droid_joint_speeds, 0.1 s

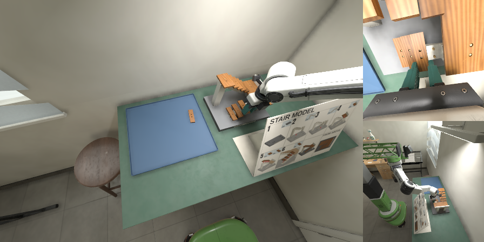R joints 72 95 -128 112 76 -50 -135, 751 -247 91, 7 0 -100, -2 -100 0, 24. Torso joints 566. Base. Head -17 60. Camera 506 175 610, 48 -15 -87, -29 -96 0

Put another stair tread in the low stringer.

[-0.05, -0.07, -0.06, -0.09, -0.04, 0.04, 0.00, 0.83, 0.012, 0.000, 0.000, 0.00, 0.00, 0.00]
